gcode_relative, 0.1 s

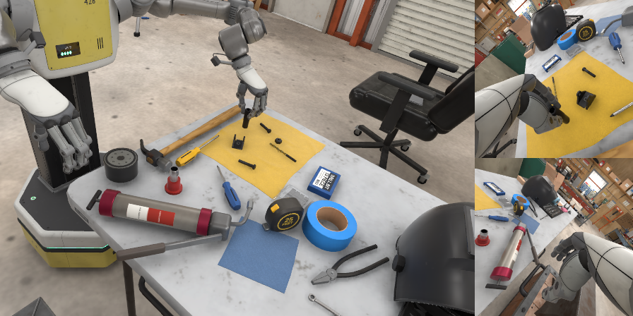R 580 -310 982, 5 -4 -100, 98 21 4, 70, tips 12 8 134, 25 94 136, 7 94 135, -11 95 132. L 569 300 824, 0 1 -100, -100 -8 0, 14, tips 16 -34 134, 25 -64 136, 6 -65 136, -11 -60 131. Camera 1086 -520 1405, -42 66 -63, 76 63 15

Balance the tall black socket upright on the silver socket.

T2 G91 G1 X0.7 Y-8.6 Z15.1 A0.0 B0.0 C-0.2 S0.1
T2 M100 (thumb) 0.0 1.4 0.2
T2 M100 (ring) 0.0 1.1 0.0
